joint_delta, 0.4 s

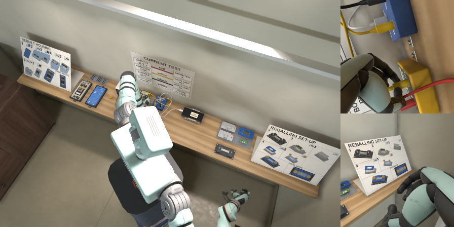R joints -30 78 2 137 29 -39 121, 344 -327 264, 39 57 -72, 86 -51 5, 14, tips 14 21 90, 14 58 92, 6 36 63. L joints 41 68 -121 102 136 111 -114, 237 540 43, -6 84 -54, -99 -12 -8, 0, tips 10 -30 90, 15 -47 92, 6 -38 53. Torso joints 443. Base. Camera -114 -357 1592, 26 39 -88, 85 -53 1

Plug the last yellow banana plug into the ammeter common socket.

R500501501500501499500501t500500500i500500501m500500500 L503502499509496510492528t501525509i497474506m500502507 B500500500
